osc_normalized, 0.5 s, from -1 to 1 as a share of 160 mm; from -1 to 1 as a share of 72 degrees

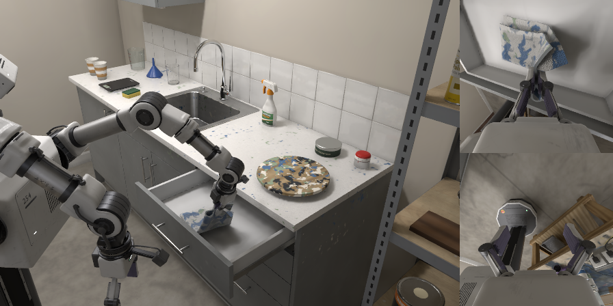R 470 -285 1059, 0 0 -100, 0 -100 0, 96. L 603 252 888, -26 26 -93, 66 -66 -37, 4. Camera 754 -840 1727, -8 87 -48, 100 9 -1

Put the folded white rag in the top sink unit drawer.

[0.001, -0.001, -0.001, 0.000, 0.000, 0.000, -1.00, 0.159, -0.161, -0.323, 0.038, 0.041, -0.002, 1.00]
